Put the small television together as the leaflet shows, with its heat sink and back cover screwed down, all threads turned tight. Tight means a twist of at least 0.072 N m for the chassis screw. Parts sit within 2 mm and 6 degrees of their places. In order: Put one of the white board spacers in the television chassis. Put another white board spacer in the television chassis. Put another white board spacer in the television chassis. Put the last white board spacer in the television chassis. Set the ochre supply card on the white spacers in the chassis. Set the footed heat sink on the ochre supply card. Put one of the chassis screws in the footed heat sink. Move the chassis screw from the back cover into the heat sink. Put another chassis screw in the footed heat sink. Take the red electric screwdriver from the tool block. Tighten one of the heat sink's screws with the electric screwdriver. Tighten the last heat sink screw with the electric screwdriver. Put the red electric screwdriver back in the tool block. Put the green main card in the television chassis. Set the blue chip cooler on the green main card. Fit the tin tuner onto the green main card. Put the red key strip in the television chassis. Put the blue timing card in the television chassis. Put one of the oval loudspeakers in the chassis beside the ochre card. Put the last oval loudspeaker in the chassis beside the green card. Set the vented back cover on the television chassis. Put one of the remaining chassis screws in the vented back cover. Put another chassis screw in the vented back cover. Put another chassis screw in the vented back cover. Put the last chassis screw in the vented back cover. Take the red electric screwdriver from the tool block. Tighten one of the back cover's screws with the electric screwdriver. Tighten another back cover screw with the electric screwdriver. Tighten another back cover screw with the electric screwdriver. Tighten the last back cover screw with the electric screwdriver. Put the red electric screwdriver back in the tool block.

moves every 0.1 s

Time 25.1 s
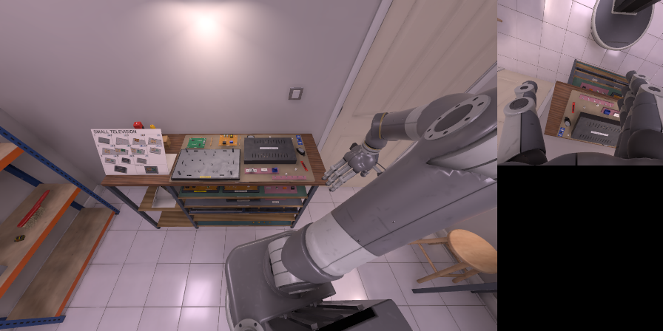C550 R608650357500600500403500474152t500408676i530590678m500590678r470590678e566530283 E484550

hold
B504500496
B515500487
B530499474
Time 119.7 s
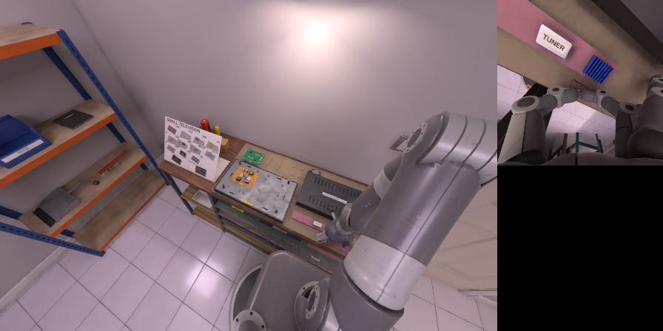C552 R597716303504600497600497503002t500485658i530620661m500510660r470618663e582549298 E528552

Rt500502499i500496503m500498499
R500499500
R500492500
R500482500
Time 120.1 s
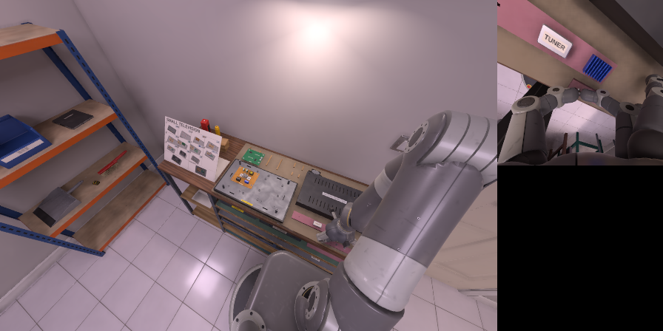C552 R597713303504600497600497503002t500486658i530616664m500511660r470615664e581548297 E528552

R500471500500498500500
R497464502500496500500
R483465513500495500500
R468472527499494500500
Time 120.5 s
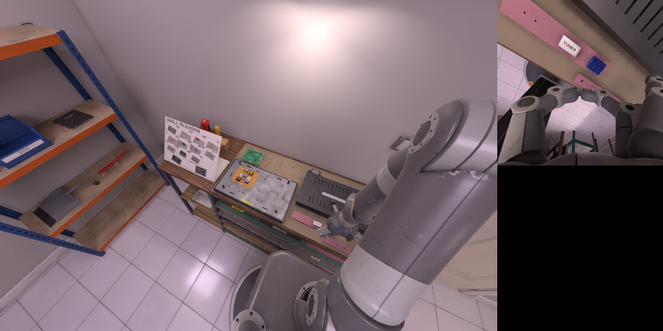C552 R592698308504600498600496509002t500486658i530616664m500511660r470616664e569537288 E528552

R457483537499492500500e461492501
R453493541500491500500
R452498541500491500500
R451499542500491501500
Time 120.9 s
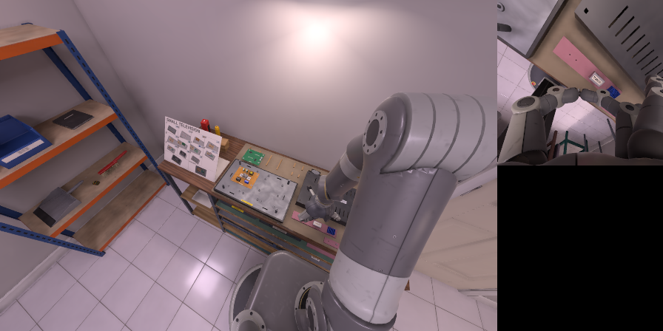C552 R572695325505600497597496523002t500486658i530616664m500511660r470616664e552535291 E528552

R451500542500490501500
R452501542500489500500
R452500541500489500500
R451500541501489501500
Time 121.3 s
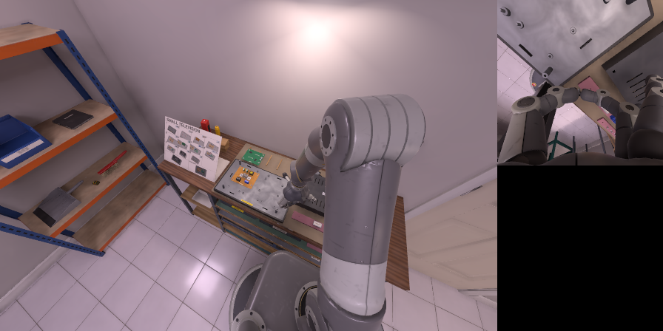C552 R550695344505600497592496538002t500486658i530616664m500511660r470616664e540540297 E528552

R452500541501489501500
R453500541500489500500
R452500541500490500500
R451500542501490501500
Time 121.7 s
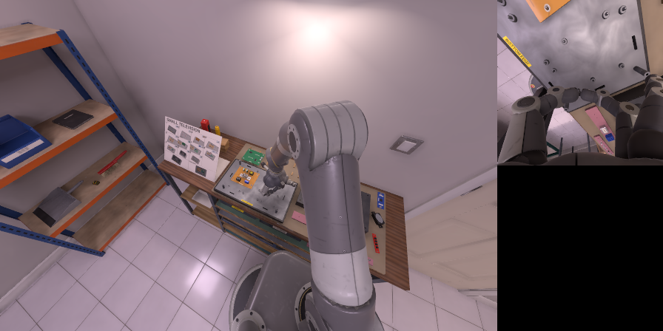C552 R529695363505600498585496553002t500486658i530616664m500511660r470616664e530547303 E528552

R452500542501489501500
R453500541501490501500
R452500541501491500500
R453500540501491500500
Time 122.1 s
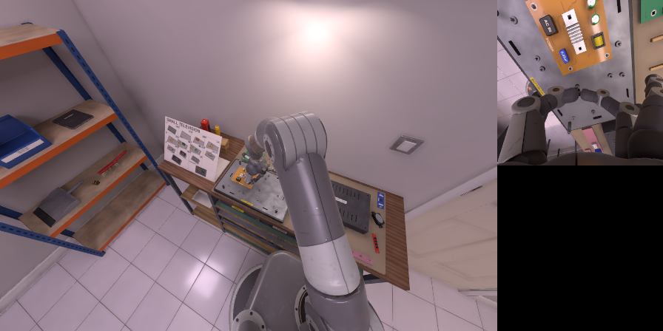C552 R508695381506600499576496565002t500486658i530616664m500511660r470616664e520557311 E528552

R456502537501492501500
R461504534501493501500
R467507529501495500500
R473510523501496500500
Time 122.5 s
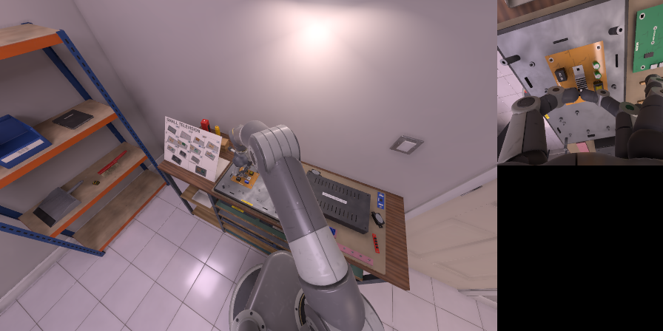C552 R491698395506600500569496572002t500486658i530616664m500511660r470616664e513571318 E528552

R483514515501497501500
R493515508
R499510503
hold
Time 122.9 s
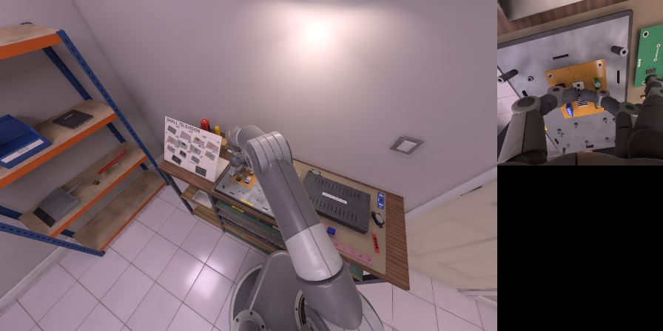C552 R488703399505600500568497573002t500486658i530616664m500511660r470616664e510578321 E528552

R501500499500499500500
hold
hold
hold
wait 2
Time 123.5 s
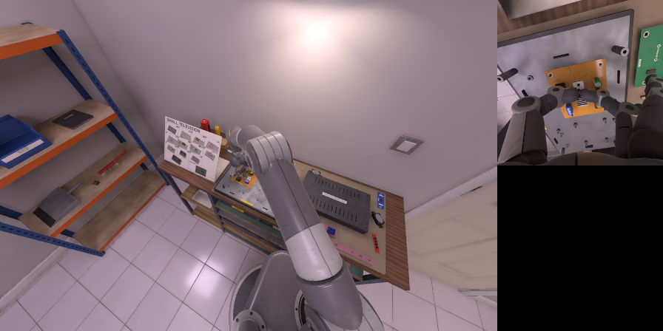C552 R488703398505600500567497574002t500486658i530616664m500511660r470616664e511578321 E528552

R499504501
R499508501
R499507500
R500503500
